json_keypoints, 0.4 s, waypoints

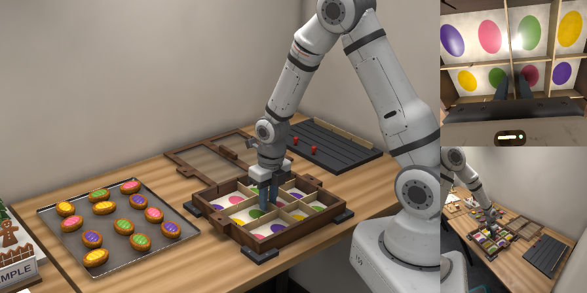R 271 -353 27, 0 0 -100, -93 -37 0, 22. Base. Camera 763 860 869, -25 -85 -46, -96 28 1
{"arm": {"points": [270.9, -353.1, 146.6, 290.4, -345.4, 26.6, 251.5, -361.1, 26.6]}, "base": [0.0, 0.0, 0.000]}

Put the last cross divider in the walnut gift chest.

{"arm": {"points": [267.9, -355.8, 181.4, 287.5, -348.2, 61.4, 248.5, -363.8, 61.4]}}
